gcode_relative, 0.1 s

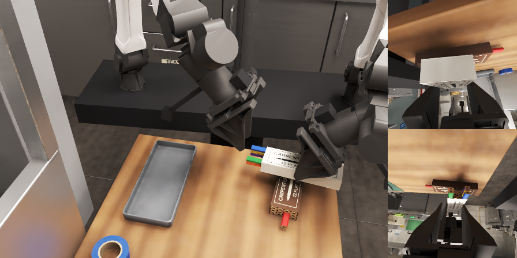R 367 9 106, 19 69 -70, -97 24 -2, 38. L 383 129 62, -14 -72 -68, 97 -23 5, 50. Camera 909 -2 570, -77 -11 -63, -14 99 -1

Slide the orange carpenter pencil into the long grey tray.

T1 G91 G1 X1.5 Y1.5 Z-1.3 A0.4 B-0.4 C0.0 S32.2
T2 G91 G1 X0.0 Y0.0 Z0.0 A0.0 B0.0 C0.0 S48.0
